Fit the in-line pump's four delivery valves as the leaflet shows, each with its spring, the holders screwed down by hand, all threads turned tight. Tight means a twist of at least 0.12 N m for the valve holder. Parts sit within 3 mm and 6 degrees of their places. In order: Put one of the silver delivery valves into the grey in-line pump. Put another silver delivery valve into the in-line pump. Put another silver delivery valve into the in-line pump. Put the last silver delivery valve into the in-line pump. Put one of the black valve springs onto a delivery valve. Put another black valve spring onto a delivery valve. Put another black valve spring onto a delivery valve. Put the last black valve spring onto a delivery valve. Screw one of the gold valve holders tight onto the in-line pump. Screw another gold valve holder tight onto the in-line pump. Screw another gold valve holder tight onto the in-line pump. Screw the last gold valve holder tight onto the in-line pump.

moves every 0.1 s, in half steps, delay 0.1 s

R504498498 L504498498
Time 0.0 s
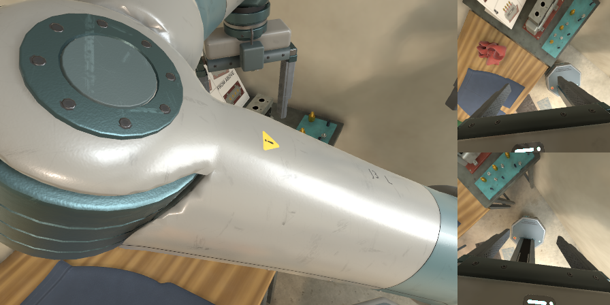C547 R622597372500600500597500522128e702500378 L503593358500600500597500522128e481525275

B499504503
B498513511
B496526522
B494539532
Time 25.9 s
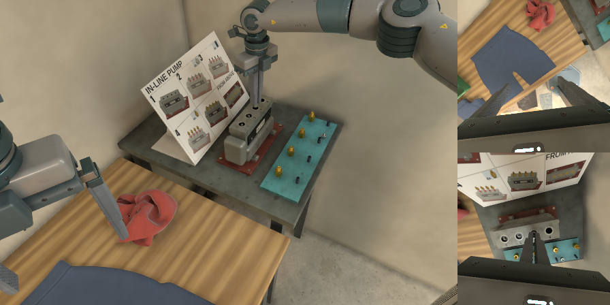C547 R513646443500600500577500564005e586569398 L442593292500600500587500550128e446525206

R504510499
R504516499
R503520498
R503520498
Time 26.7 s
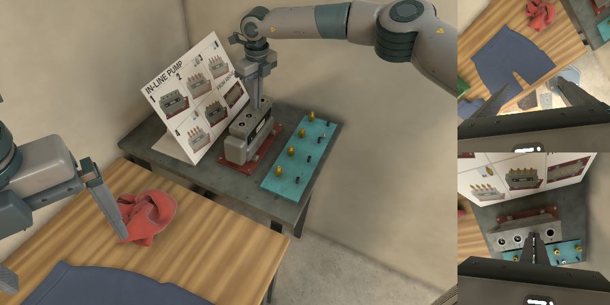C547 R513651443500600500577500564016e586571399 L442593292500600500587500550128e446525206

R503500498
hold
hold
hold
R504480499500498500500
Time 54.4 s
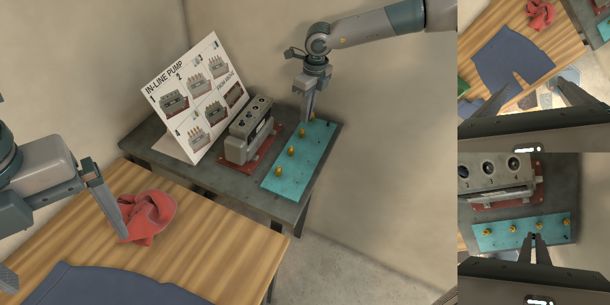C547 R549657438500600500573500568010e622564408 L442593292500600500587500550128e446525206

R372434516501504502500
R372442516501504502500
R379456516501504502500
R392468513501504502500
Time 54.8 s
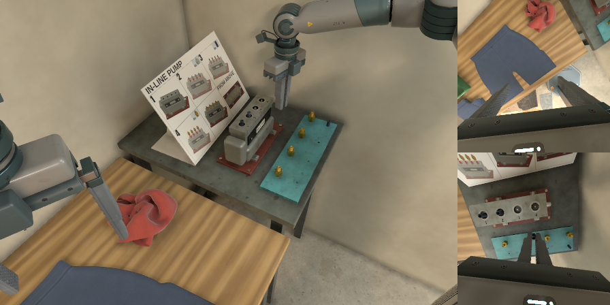C547 R528647441500600499574500567010e601564403 L442593292500600500587500550128e446525206

R417486510501504502500
R443498508503504500500
R471508504
R487510502
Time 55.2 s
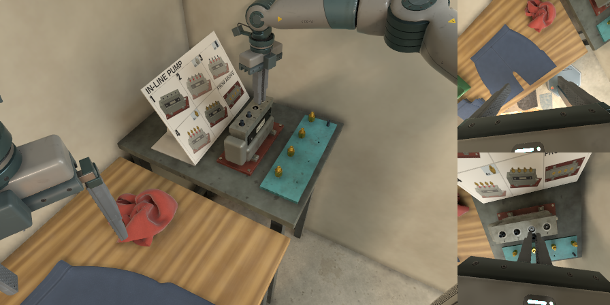C547 R514645443500600500576500565010e587568399 L442593292500600500587500550128e446525206

R497508500
R502506499
hold
hold
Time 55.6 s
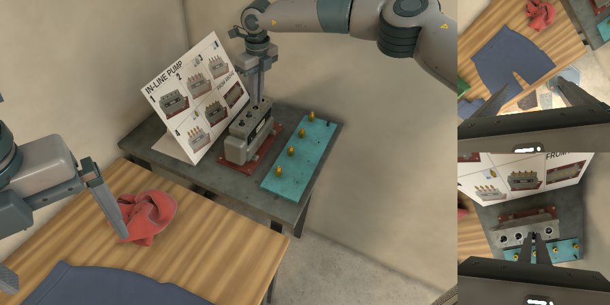C547 R513646443500600500576500565010e586569399 L442593292500600500587500550128e446525206

hold
R503498498
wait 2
R502504499
R502510499
R503516498
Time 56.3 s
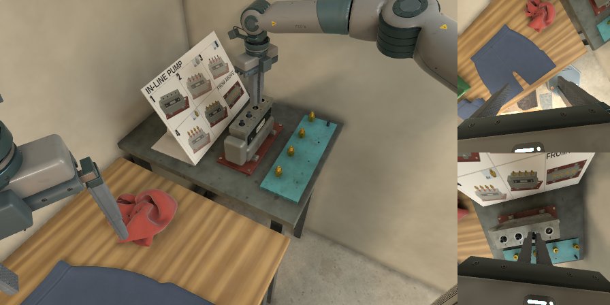C547 R513647443500600500576500565010e586569399 L442593292500600500587500550128e446525206

R504518499
R504518499
R504512499500500500514
hold
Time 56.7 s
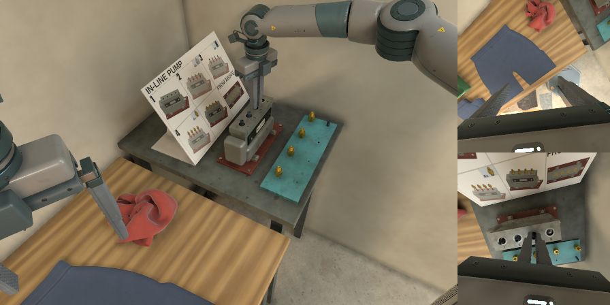C547 R513650443500600500576500565021e586571399 L442593292500600500587500550128e446525206

R503502498
hold
hold
hold
R504478499498508501500
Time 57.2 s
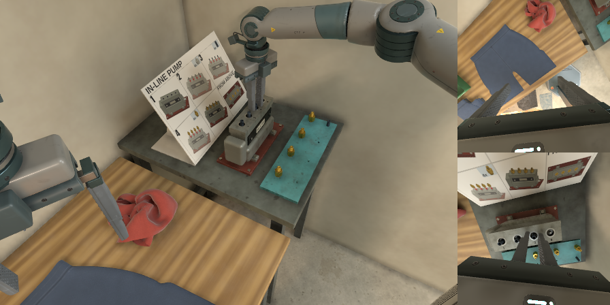C547 R513651443500600500576500565024e586571399 L442593292500600500587500550128e446525206

R504458499498516501500
R507440500500528500500
R518438501500536500500e506462495
R550454507500540500500
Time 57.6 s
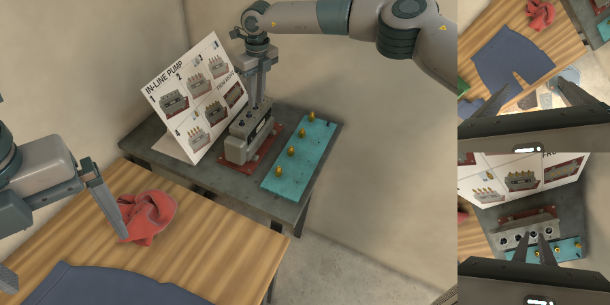C547 R513645443500600500582500557024e586567398 L442593292500600500587500550128e446525206

R586476515500542500500
R618502521500542500500
R638520527500542500500
R645534526498542501500e630494533
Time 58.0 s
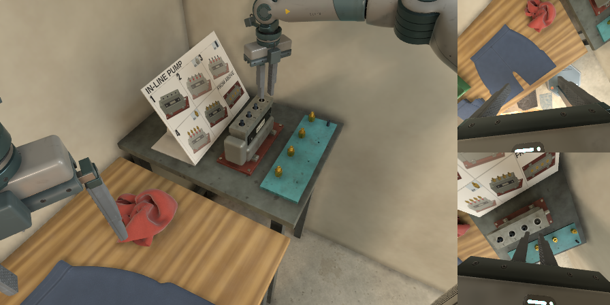C547 R526642446500600500593500537024e602562403 L442593292500600500587500550128e446525206

R645544523498544501500e625498526
R644552525498544501500
R641556524500544500500
R639562525500542500500
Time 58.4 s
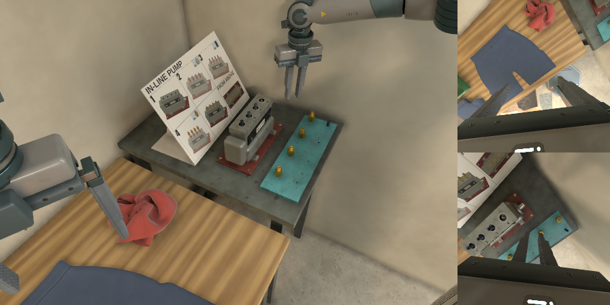C547 R549649450500600500599500514024e623561407 L442593292500600500587500550128e446525206

R638570524500542500500
R630580523500542500500
R620590520499542498500
R596600515499538498500e561568504
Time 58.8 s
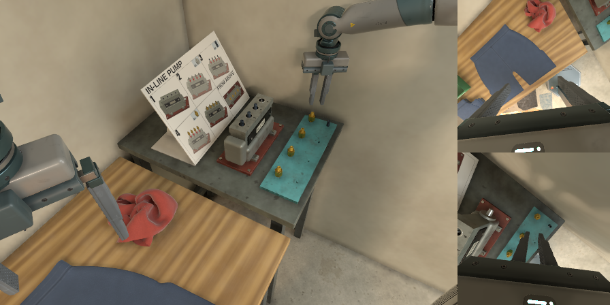C547 R570660454500600500600500490024e639566408 L442593292500600500587500550128e446525206

R568606511500532500500e536570505
R541594504500520500500
R520576503
R508552501
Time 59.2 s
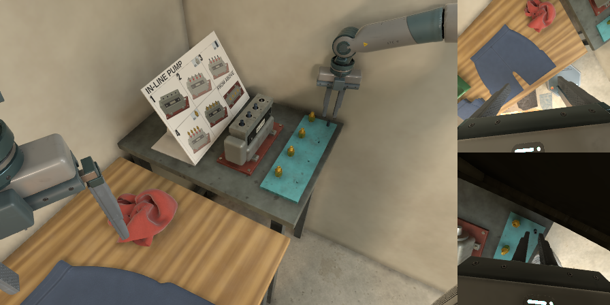C547 R580675456500600500597500475024e644574409 L443593292500600500587500550128e446525206

R503534498
R500518497
R500510497
R502504499
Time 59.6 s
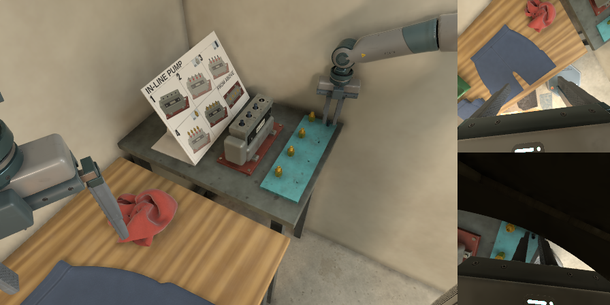C547 R581682456500600500596500474024e643579409 L442593292500600500587500550128e446525206

hold
hold
R502498499
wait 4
R499498498
hold
hold
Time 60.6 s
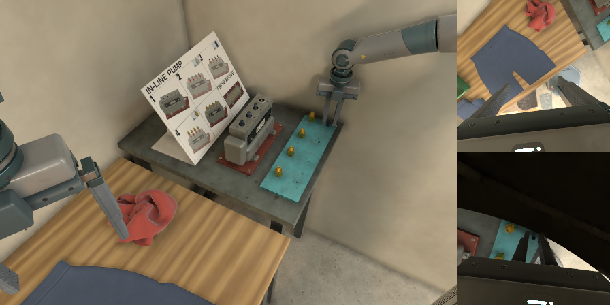C547 R581683456500600500596500474024e643579409 L442593292500600500587500550128e446525206

hold
R502498499500500500476
hold
hold
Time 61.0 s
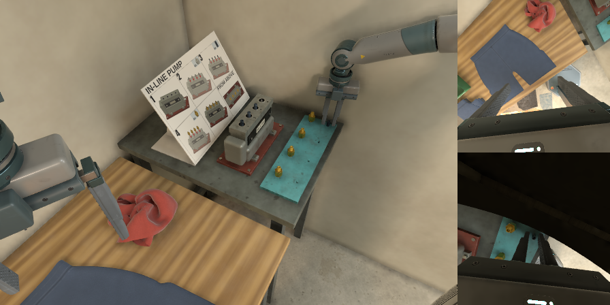C547 R581683456500600500596500474011e643579409 L442593292500600500587500550128e446525206

hold
R500494497
R500478497
R496458498
R475428496500492500500
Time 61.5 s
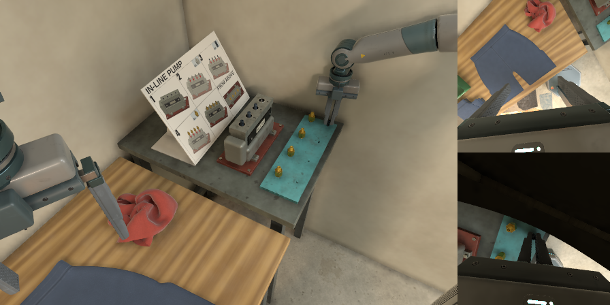C547 R580680456500600500596500474010e643578409 L442593292500600500587500550128e446525206

R448406494500482500500
R418398494500470500500
R397398493500460500500e416456498
R384408492500456500500
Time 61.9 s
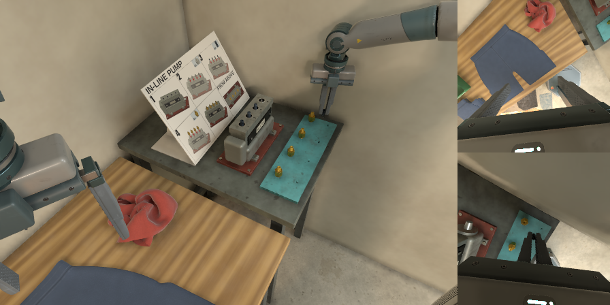C547 R572668456500600500599500484010e640573409 L443593292500600500587500550128e446525206

R376414491500452500500
R370422490500452500500
R367428490500452500500
R362434489501452502500
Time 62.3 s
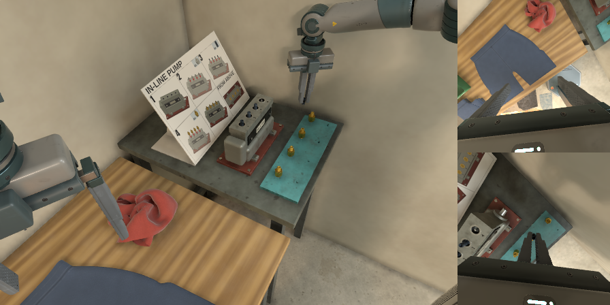C547 R549653455500600500599500513010e618567408 L442593292500600500587500550128e446525206

R362444489501452502500
R367454490501452502500
R381468492500452500500
R408484491500458500500
